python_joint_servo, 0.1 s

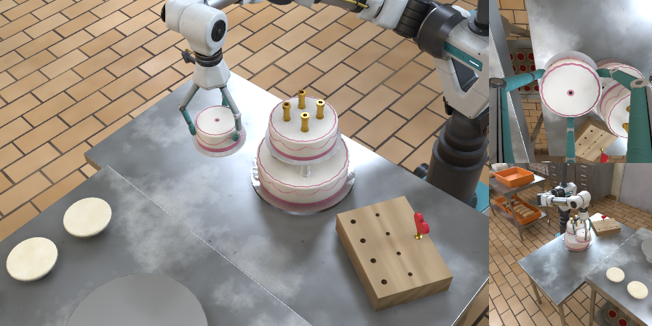R joints 130 33 -107 52 -71 102 39, 716 -246 262, 0 0 -100, -93 36 0, 106, tips 0 -59 199, 52 30 200, -51 30 200. Torso joints 186. Base. Camera 1246 674 1292, -37 -56 -74, -80 60 -6
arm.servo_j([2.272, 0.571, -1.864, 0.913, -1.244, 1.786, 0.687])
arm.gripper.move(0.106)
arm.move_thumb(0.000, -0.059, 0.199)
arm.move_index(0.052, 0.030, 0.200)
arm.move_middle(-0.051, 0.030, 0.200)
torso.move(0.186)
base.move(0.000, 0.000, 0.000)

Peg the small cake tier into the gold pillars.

arm.servo_j([2.356, 0.607, -1.823, 1.036, -1.218, 1.863, 0.686])
arm.gripper.move(0.091)
arm.move_thumb(0.000, -0.043, 0.199)
arm.move_index(0.030, 0.016, 0.199)
arm.move_middle(-0.031, 0.018, 0.199)
